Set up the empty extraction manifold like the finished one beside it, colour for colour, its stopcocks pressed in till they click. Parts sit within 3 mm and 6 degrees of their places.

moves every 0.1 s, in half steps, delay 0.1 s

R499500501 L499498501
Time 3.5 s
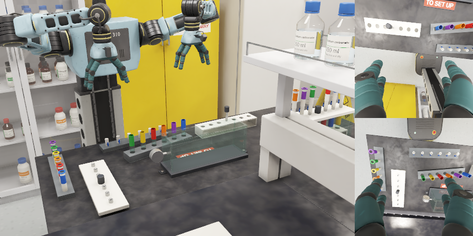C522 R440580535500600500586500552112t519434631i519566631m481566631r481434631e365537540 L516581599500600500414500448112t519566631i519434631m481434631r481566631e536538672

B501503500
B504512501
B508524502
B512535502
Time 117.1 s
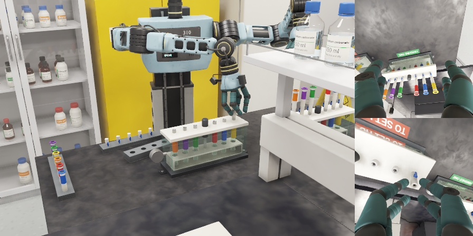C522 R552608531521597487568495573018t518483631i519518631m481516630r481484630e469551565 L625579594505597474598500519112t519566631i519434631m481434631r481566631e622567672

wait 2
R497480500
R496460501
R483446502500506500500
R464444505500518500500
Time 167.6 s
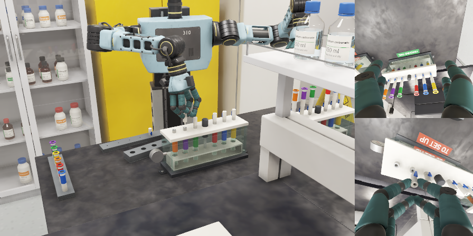C522 R509602511522597486567496574006t519490629i519512630m481506628r481496627e433547561 L625579594505597474598500519112t519566631i519434631m481434631r481566631e622567672

R496520498499498499500
R496526498
R497530500
R497532500
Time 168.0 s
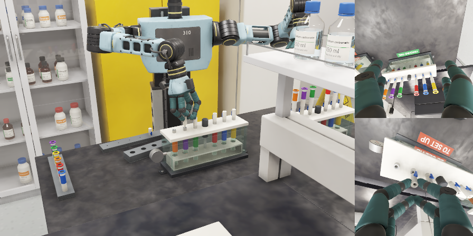C522 R509605510522596486567495574006t518490629i519512630m481506628r481496627e432549560 L625579594505597474598500519112t519566631i519434631m481434631r481566631e622567672

R497530503e506506497
R497528503
R497528500
R499524499t500526484i500462472m500468475r500531475
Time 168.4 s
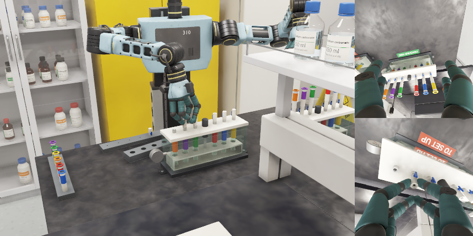C522 R509607511522596485567496574005t518490629i519511629m481506628r481496627e432549560 L625579594505596474598500519112t519566631i519434631m481434631r481566631e622567672

R499512499
R497500500
R497496500500500500500
hold
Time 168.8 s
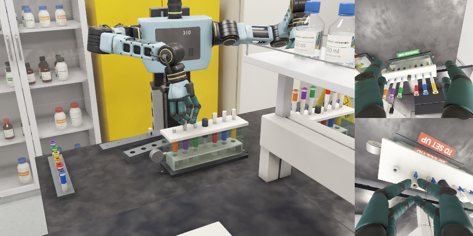C522 R509608510522597486567496574005t518490629i519512630m481506628r481496627e433549560 L625580594505597474598500519112t519566631i519434631m481434631r481566631e622567672

hold
hold
Rt500520489i500469480m500474482r500525482
Rt500507497i500488495m500491495r500509495
Rt500499500i500501500m500501500r500499500
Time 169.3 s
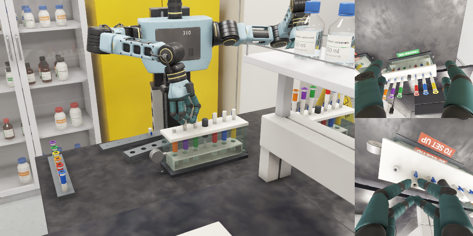C522 R509607510522597486567496574006t518490629i519512630m481506628r481496627e432549560 L625579594505597474598500519112t519566631i519434631m481434631r481566631e622567672

Rt500497500i500503500m500503500r500497500
R499500501t500497500i500503500m500503500r500497500
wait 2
Rm500503501r500496501
Rt500498501m500505502r500493502
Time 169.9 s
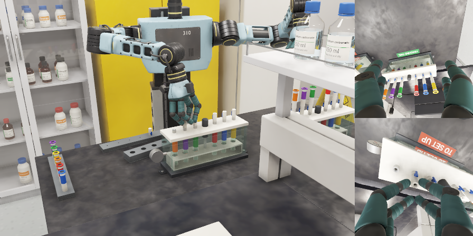C522 R509607510522596486567496574013t518487629i519516630m481510628r481492628e432549560 L625579594505597474598500519112t519566631i519434631m481434631r481566631e622567672

Rt500497502i500501501m500507503r500492503
Rt500496502m500506502r500493502
Ri500502501r500495502
Rm500503501
